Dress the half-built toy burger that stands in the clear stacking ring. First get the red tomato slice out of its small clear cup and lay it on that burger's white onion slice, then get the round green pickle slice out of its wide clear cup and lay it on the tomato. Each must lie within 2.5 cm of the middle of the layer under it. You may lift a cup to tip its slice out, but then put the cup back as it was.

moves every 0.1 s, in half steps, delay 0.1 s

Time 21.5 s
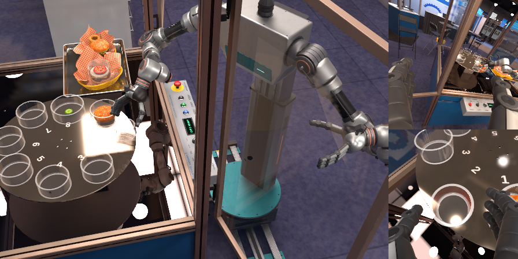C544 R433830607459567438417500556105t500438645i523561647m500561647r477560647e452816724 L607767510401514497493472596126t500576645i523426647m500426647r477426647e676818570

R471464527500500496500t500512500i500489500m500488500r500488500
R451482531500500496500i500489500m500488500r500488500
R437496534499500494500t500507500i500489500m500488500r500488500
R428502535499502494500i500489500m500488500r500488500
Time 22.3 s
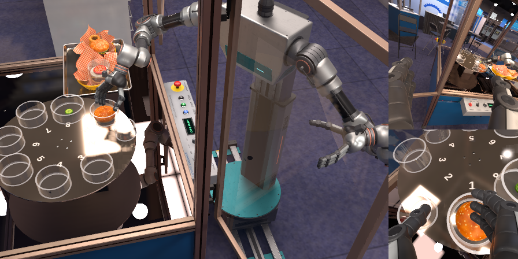C544 R409824621464570438418507556064t500453645i523537647m500534647r477535647e447802738 L607767510401514497493472596126t500576645i523426647m500426647r477426647e676818570

R427504537499502494500t500509500i500489500m500495500r500495500e495474521
R428502535499502494500t500511500i500494500m500495500r500495500e494474515
R428504535501502493500t500512500i500496500m500497500r500497500
R428504535501502493500t500512500
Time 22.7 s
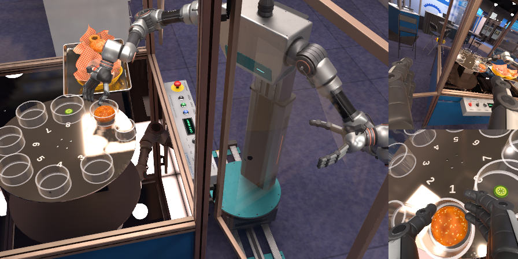C544 R393825629467571438419512557045t500464645i523526647m500526647r477526647e446796743 L607767510401514497493472596126t500576645i523426647m500426647r477426647e677818570

R426504536499500494500t500506498i500496499m500496499r500496499
R427504537499502494500t500502500i500499500m500499500r500499500
R427504537499502494500t500504499i500498500m500499500r500498500
R428504535501502493500t500510498i500496499m500496499r500496499
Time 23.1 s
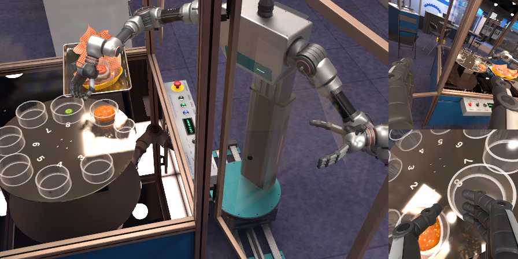C544 R378826636470573438420517558034t500472645i523523647m500523646r477523646e445793743 L607767510401514497493472596126t500576645i523426647m500426647r477426647e677818570

R428504535501502493500t500501500i500500499m500500501r500499500
R428504535500502496500t500500501i500502500m500501500r500502500
R428504535500502496500
R433502532501502493500
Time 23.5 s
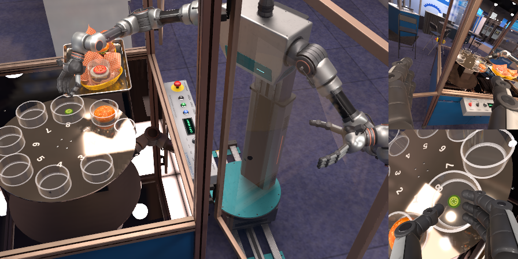C544 R362827644473574438422521558030t500475645i523523646m500523647r477523646e442792737 L607767510401514497493472596126t500576645i523426647m500426647r477426647e677818570

R443504529m500501500r500501500
R459504520501502497500
R473502513
R488500507
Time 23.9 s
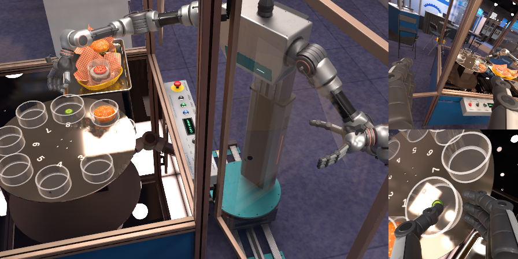C544 R351828650476574437423525559032t500474645i523524646m500524646r477524646e440790729 L607767510401514497493472596126t500576645i523426647m500426647r477426647e677818570

hold
R500498500
R500500500500500500500
R500500500
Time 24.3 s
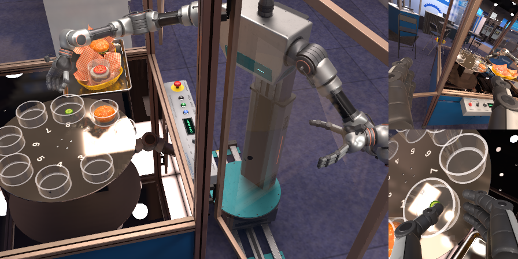C544 R350828650476574438423524559032t500474645i523524646m500524646r477524646e439790727 L607767510401514497493472596126t500576645i523426647m500426647r477426647e677818570

Rt500503499i500498500m500498500r500498500
R499506498t500504499i500499500m500499500r500499500
R499514494t500510497i500496499m500496499r500496499
R499526489t500501500i500499500m500500501r500500501
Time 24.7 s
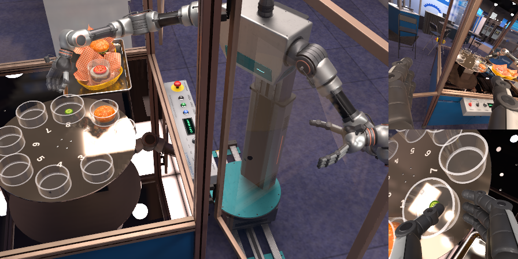C544 R350829650476574438423524559029t500476645i523523646m500523646r477523646e439790727 L607767510401514497493472596126t500576645i523426647m500426647r477426647e676818570

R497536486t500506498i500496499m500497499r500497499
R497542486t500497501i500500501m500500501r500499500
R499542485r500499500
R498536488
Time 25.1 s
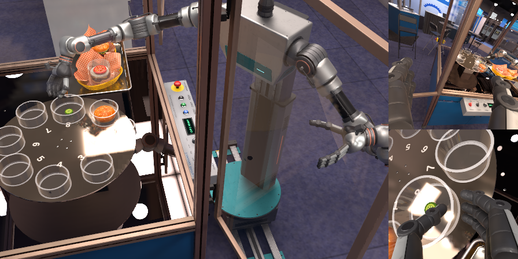C544 R349836647476574438423524559023t500481644i523520646m500521646r477521646e439793723 L607767510401514497493472596126t500576645i523426647m500426647r477426647e677818570

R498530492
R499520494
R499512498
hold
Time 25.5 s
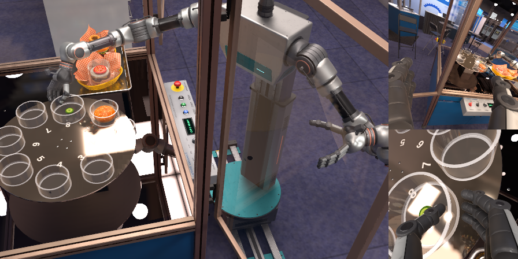C544 R349842645476574438423524559026t500478645i523522647m500521647r477521646e440795720 L607767510401514497493472596126t500576645i523426647m500426647r477426647e677818570

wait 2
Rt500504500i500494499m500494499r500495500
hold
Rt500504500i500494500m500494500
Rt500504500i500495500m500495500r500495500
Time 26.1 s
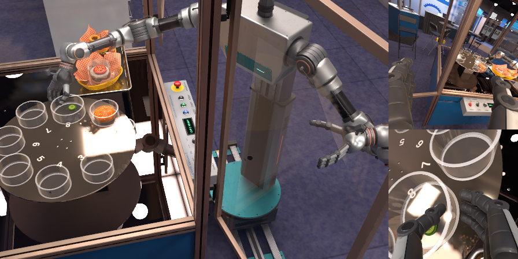C544 R349843645476574438423524559021t500479645i523518646m500518646r477518646e440796719 L607767510401514497493472596126t500576645i523426647m500426647r477426647e677818570

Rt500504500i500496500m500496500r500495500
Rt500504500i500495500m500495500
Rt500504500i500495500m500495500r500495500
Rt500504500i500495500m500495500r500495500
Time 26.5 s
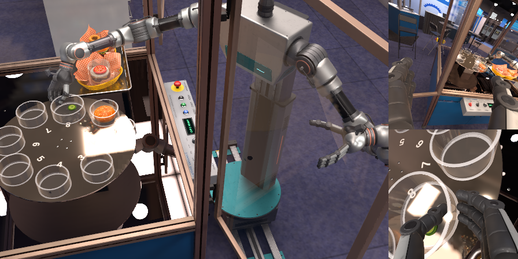C544 R349843645476574438423524559012t500484645i523513646m500513647r477513646e440796719 L607767510401514497493472596126t500576645i523426647m500426647r477426647e677818570

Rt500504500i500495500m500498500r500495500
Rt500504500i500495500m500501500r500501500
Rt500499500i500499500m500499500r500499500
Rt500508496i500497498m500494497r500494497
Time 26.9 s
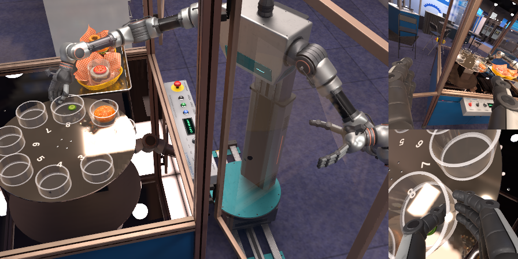C544 R349843645476574438423524559006t500487645i523507647m500510647r477511647e440796719 L607767510401514497493472596126t500576645i523426647m500426647r477426647e676818570

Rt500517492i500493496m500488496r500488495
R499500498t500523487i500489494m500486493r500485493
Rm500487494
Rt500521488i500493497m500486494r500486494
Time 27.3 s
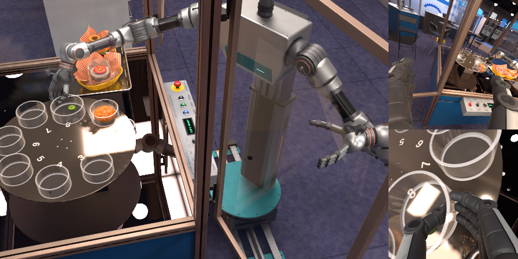C544 R349843645476575438423524559002t500489644i523502644m500509646r477509646e440796719 L607767510401514497493472596126t500576645i523426647m500426647r477426647e677818570

R500496500
R500490500
R500476500e496484509
R501460502
R501438502
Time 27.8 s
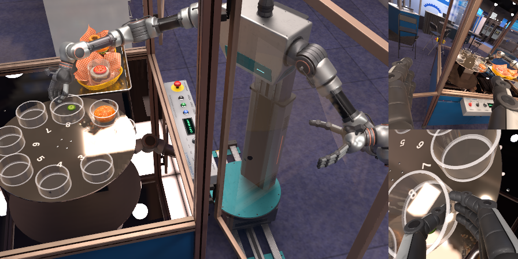C544 R348841645476575438423524559002t500489644i523502644m500509646r477509646e439794720 L607767510401514497493472596126t500576645i523426647m500426647r477426647e677818570

R503424501
R502420504499496498500
R501426511502492499500
R502438517505486502500
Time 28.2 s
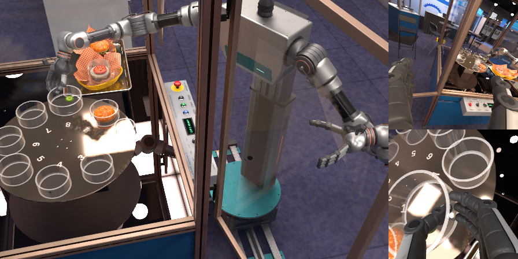C544 R349826645476575438422524558002t500489644i523502644m500509646r477509646e438789722 L607767510401514497493472596126t500576645i523426647m500426647r477426647e676818570

R504452525509478504500
R504462532513472507500
R504470537514470508500
R504474537514468508500
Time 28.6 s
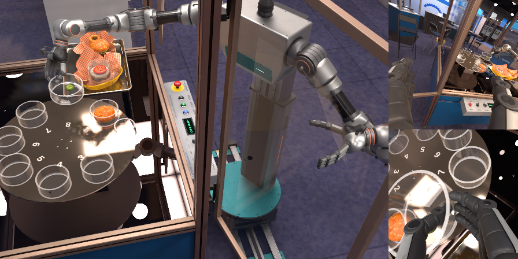C544 R349815651482578440413516547002t500489644i523502644m500509646r477509646e436783722 L607767510401514497493472596126t500576645i523426647m500426647r477426647e676818570

R504476537515466508500
R506478536515466508500
R506480536515468508500
R505482538515468508500
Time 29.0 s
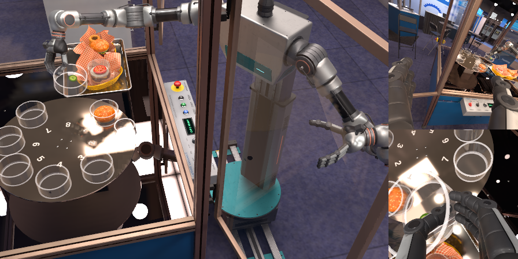C544 R350811658491584446403506526002t500489644i523502644m500508646r477509646e435777720 L607767510401514497493472596126t500576645i523426647m500426647r477426647e677818570

R505482538515468508500
R506482536515468508500
R506484536515466508500
R506486536515466508500
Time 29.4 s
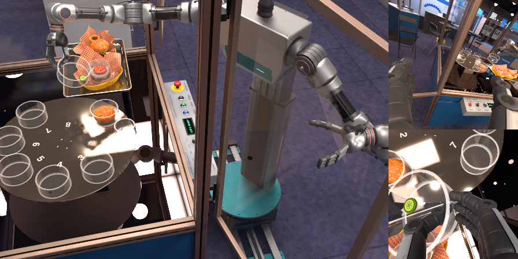C544 R351807667497589454400497502002t500489644i523502644m500508646r477509646e434772718 L607767510401514497493472596126t500576645i523426647m500426647r477426647e676818570

R507486535515468508500
R508488536516468509500
R507488537516468509500
R507490537515468508500
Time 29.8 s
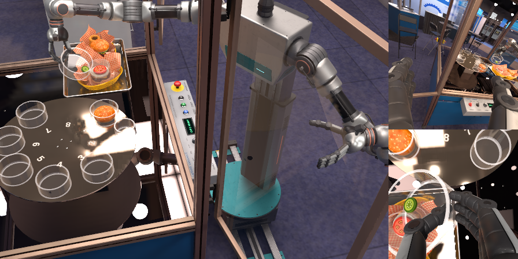C544 R352805674500593463403492479002t500489644i523502644m500508646r477509646e434768718 L607767510401514497493472596126t500576645i523426647m500426647r477426647e677818570

R507490537517468507500
R506492536517468507500
R506492536516468509500
R507494535515468508500
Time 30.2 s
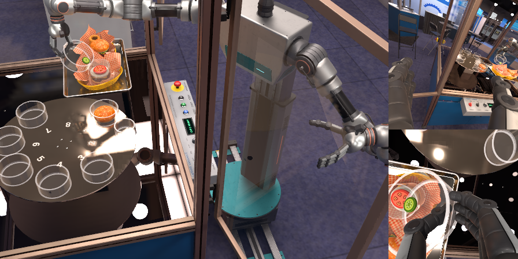C544 R354803683501597476413489452002t500489644i523502644m500508646r477508646e434766719 L607767510401514497493472596126t500576645i523426647m500426647r477426647e677818570

R508494532515472506500e505494522
R505494527510478506500
R504496516508484502500t500521489i500492496
R502498508505492502500
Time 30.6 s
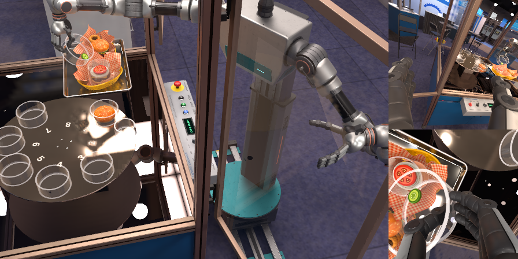C544 R355802690499599486426490434002t500489644i523502644m500508646r477508646e434766725 L607767511401514497493472596126t500576645i523426647m500426647r477426647e677818570

hold
R503498501502500499500
hold
Rt500522488m500488495r500488495
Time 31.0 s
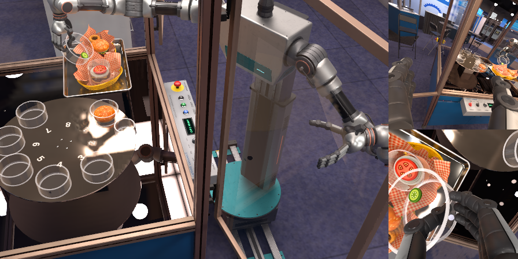C544 R355802692499599488428490431002t500489644i523502644m500508646r477508646e435766725 L607767510401514497493472596126t500576645i523426647m500426647r477426647e677818570

R500498500502500499500
R502498499
R504498500502500504500
R508496502505500509500
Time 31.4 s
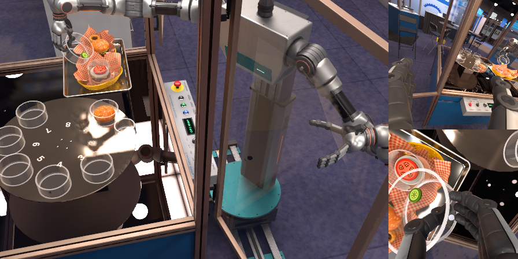C544 R355802691499599488428491431002t500489644i523502644m500508646r477508646e434766725 L607767510401514497493472596126t500576645i523426647m500426647r477426647e677818570

R515494506508500519500
R520494507507500526500
R526496506510500531500
R530496504511500533500
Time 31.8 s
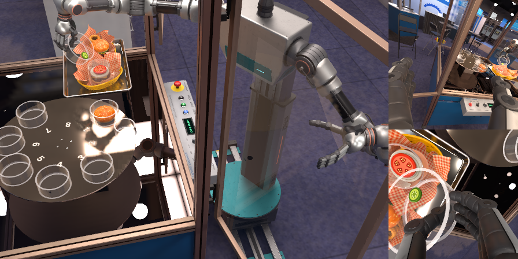C544 R357802692486599493430485431002t500489644i523502644m500508646r477508646e437769737 L607767510401514497493472596126t500576645i523426647m500426647r477426647e677818570

R531498499510498535500
R532498496510498535500
R531500494512500535500
R531502494512500535500r500490496
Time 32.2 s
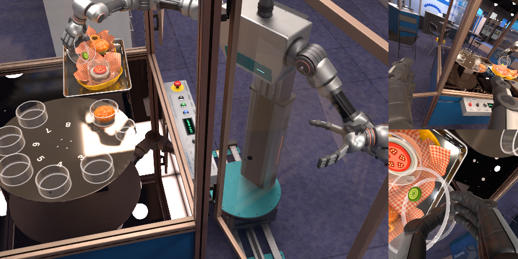C544 R363802693459591500436472428002t500489644i523503644m500508646r477507646e444769753 L607767510401514497493472596126t500576645i523426647m500426647r477426647e677818570

R531502494511500533500
R531502494510500531500
R528504494509500529500
R527504495508500527500
